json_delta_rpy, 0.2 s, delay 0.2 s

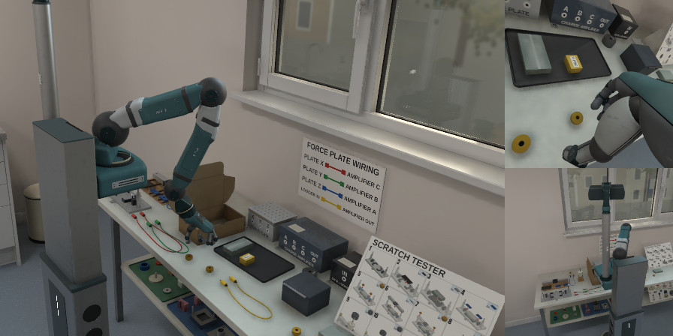R 305 -156 107, 0 21 -98, 63 -76 -16, 40, tips 15 4 124, 16 75 108, 6 44 75. Base. Camera -642 -1431 1012, 64 69 -36, 75 -66 6

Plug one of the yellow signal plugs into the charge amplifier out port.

{"arm": {"position": {"x": 2.7, "y": -6.6, "z": 0.1}, "rotation": {"roll": 3.8, "pitch": 1.6, "yaw": -7.2}, "grip": 0.20, "thumb": {"thumb_x": 0.7, "thumb_y": 5.9, "thumb_z": -1.4}, "index": {"index_x": 0.7, "index_y": -4.3, "index_z": 0.0}}}
